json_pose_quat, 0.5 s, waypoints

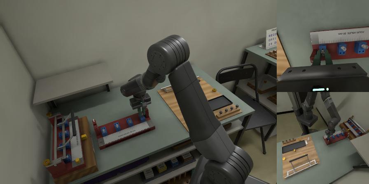R 543 -192 99, 0 0 -100, 59 81 0, 13. Base. Camera 107 386 851, 47 -62 -63, -84 -54 -10
{"arm": {"position": [0.543, -0.192, 0.099], "rotation": [0.001, -0.310, -0.951, 0.001], "gripper": 0.013}, "base": [0.000, 0.000, 0.000]}

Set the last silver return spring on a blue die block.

{"arm": {"position": [0.543, -0.193, 0.080], "rotation": [-0.001, -0.308, -0.951, 0.000], "gripper": 0.000}}
